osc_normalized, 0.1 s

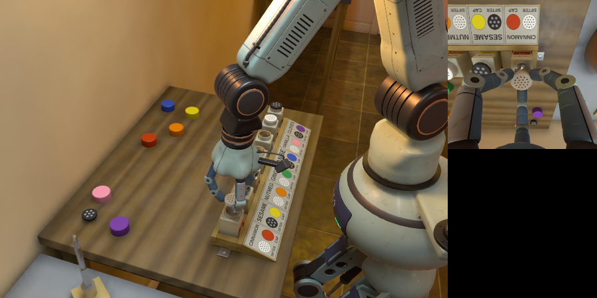R 338 138 969, 0 0 -100, 71 71 0, 28, tips 0 -23 146, 18 10 146, -20 11 146. Base. Camera 351 750 1570, 1 -79 -61, -100 -5 4

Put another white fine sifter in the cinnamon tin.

[-0.003, 0.005, -0.038, 0.000, 0.000, 0.000, 0.81, 0.000, 0.000, 0.000, 0.000, 0.000, 0.000, 0.000, 0.000, 0.000, 0.000, 0.000, 0.000]
